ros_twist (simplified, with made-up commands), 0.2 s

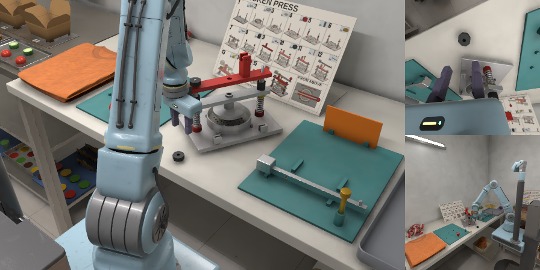R 414 211 956, 0 0 -100, 13 99 0, 40. Base. Camera -248 -421 1580, 62 51 -59, 63 -78 -2

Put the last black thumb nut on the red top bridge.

twist: {linear: {x: -0.055, y: 0.001, z: -0.176}, angular: {x: 0.04, y: -0.01, z: 1.29}}
gripper: {position: 0.040}
cmd_vel: {linear: {x: 0.000, y: 0.000}, angular: {z: 0.00}}
